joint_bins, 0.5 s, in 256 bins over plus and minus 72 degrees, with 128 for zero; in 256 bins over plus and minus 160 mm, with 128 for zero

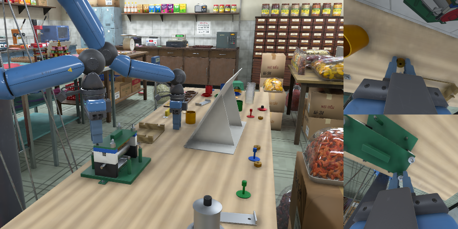R joints -21 -20 123 0 -103 -4, 292 -134 952, 0 0 -100, 43 -90 0, 15. L joints 16 20 58 0 -77 -27, 522 344 836, 0 0 -100, -19 -98 0, 23. Torso joints 829. Base. Camera 545 -972 1273, -3 96 -28, 100 4 1

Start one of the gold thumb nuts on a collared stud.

128 128 126 128 130 128 0 128 128 129 128 128 128 0 128 128 128 128
